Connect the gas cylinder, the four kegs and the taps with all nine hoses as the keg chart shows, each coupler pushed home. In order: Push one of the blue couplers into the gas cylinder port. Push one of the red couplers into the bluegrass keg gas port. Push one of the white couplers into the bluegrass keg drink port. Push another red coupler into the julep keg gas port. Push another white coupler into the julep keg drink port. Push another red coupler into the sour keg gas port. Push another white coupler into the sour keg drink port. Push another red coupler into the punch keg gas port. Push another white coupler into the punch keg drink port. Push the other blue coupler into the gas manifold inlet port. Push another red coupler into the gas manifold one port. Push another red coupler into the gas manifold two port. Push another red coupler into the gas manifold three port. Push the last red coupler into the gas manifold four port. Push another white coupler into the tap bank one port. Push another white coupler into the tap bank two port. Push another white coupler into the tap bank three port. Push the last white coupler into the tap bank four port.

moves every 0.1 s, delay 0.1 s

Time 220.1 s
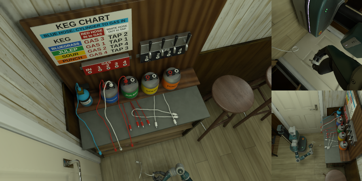C565 R538916253407524528480532407010t515534624i524559625m507559625r490543556l478542551e633917202

hold
hold
hold
R500500500
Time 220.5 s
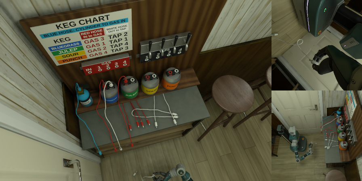C565 R537915252407524528480532407010t515534624i524559625m507559625r490543556l478542551e634916202

hold
hold
R499500499501500500500
R499499499
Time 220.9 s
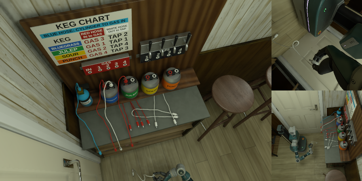C565 R537915252407523528480532407010t515534624i524559625m507559625r490543556l478542551e634916202

R500497500t501525490
R500494500e499495500
R500490500e499490499
R500486499e499486499
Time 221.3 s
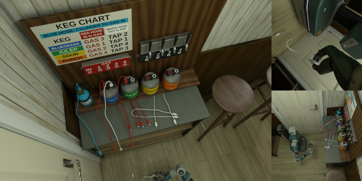C565 R537913253407523528480532407010t515534624i524558625m507559625r490543556l478542551e633914202

R500483499e500483499
R499480499e500480500
R499476500e500478501
R500473500e501477502
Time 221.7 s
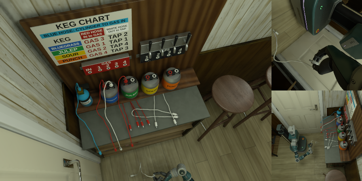C565 R537905253407523528480532407010t515534624i524558625m507559625r490543556l478542551e633906202

R500475500e501478501
R500478499e500479500
R499480499e499480499
R499478499e500479500
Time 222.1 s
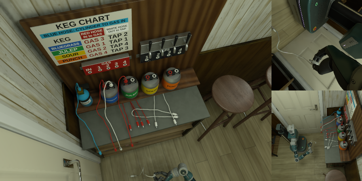C565 R537895253407523528480533407010t515534624i524558625m507559625r490543556l478542551e634897202

R500478500e500479500
R500479500e500479499
R500479499e500479499
R499479499e500479499
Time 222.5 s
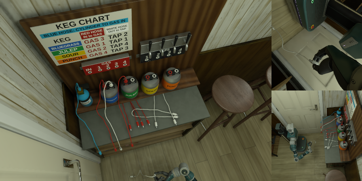C565 R538886253407523528480532407010t515534624i524558625m507559625r490543556l478542551e634889202

R499478499e500479500
R499478500e500479500
R500479500e500479500
R500479500e500479499
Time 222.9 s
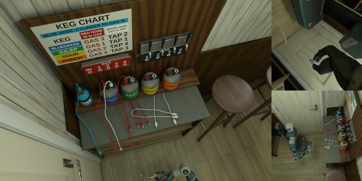C565 R537878253407523528480533407010t514534624i524558625m507559625r490543556l478542551e634880203

R500479499t503525490e500479499
R499479499e500479499
R499477499e500479500
R499479499e500479499
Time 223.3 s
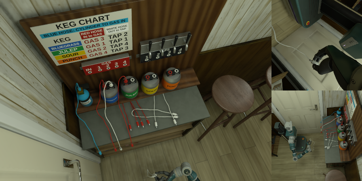C565 R537868253407523528480532407010t515534624i524558625m507559625r490543556l478542551e634871203

R500478499e500479499
R500479499e500479499
R500479499e500479500
R499480499e500480500
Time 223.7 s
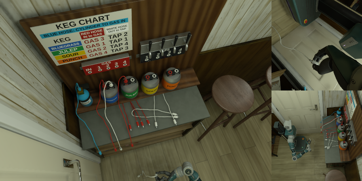C565 R538860253407523528481533407010t515534624i524558625m507559625r490543556l478542551e634863202

R499480500e500480500
R499479500e500479500
R500478499e500479500
R500479499e500480499
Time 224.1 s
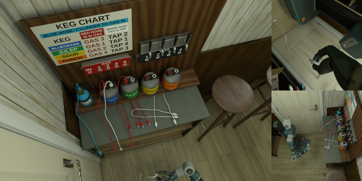C565 R538851253407523528480533407010t515534624i524558625m507559625r490543556l478542551e634854203

R500480499e500480499
R499480499e500480499
R499480499e500480499
R499479499e500479499
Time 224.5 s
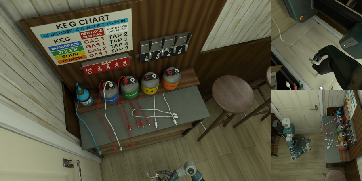C565 R537843253407523528480533407010t515534624i524558625m507559625r490543556l478542551e634846203

R500478500e500478499
R500477499e500477500
R499478499e500478500
R499480499e500479499
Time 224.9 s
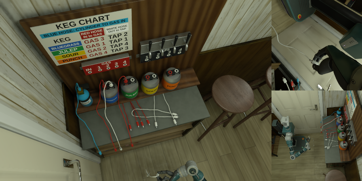C565 R538835253407523528481532407010t515534624i524558625m507559625r490543556l478542551e634837202

R499483499e499480498
R500486499e499483497
R500490499e500489498
R499494500e500494500
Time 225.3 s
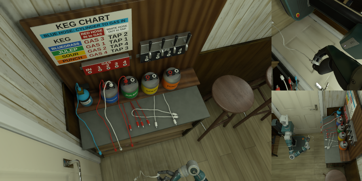C565 R538829253407523528480532407010t515534624i524558625m507559625r490543556l478542551e633830202

hold
R499498499
hold
hold
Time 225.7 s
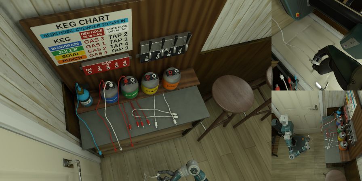C565 R537829253407523528480532407010t515534624i524558625m507559625r490543556l478542551e633830202

hold
hold
R500498499
R500495499e500496500
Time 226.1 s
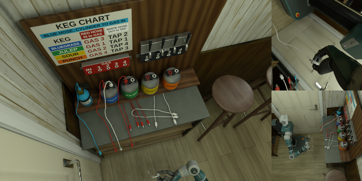C565 R538829253407523528480533407010t515534624i524558625m507559625r490543556l478542551e633830202

R499491499e500492500
R499487499e500488500
R499484499e500484499
R500481499t504524490e500480499
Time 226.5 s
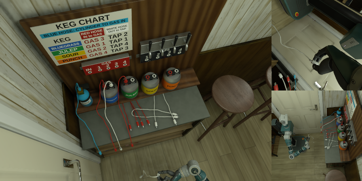C565 R538823253407523528480533407010t515534624i524558625m507559625r490543556l478542551e633825202

R499477499e500478500
R499474499e500477501
R499472500e501476502
R500475499e501477501
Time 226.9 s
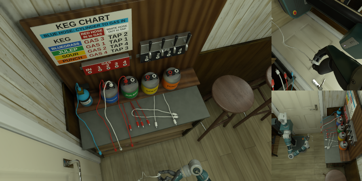C565 R537812253407523528480533407010t516534624i524558625m507559625r490543556l478542551e633816203

R500478499e500479500
R499479499e500480499
R499480499e500479499
R499479499e500479499
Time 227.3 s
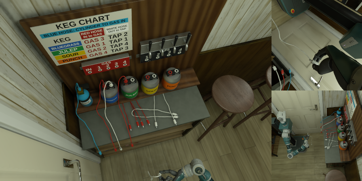C565 R538804253407523528480533407010t516534624i524558625m507559625r490543556l478542551e634807203

R500478499e500478499
R499478499e500478499
R499478499e500478500
R499478499e500479500
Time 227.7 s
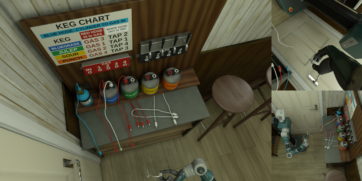C565 R537796253407523528480533407010t516534624i524558625m507559625r490543556l478542551e634798203

R500478499e500479500
R499479499e500479499
R499479499e500478499
R499477499e500477499
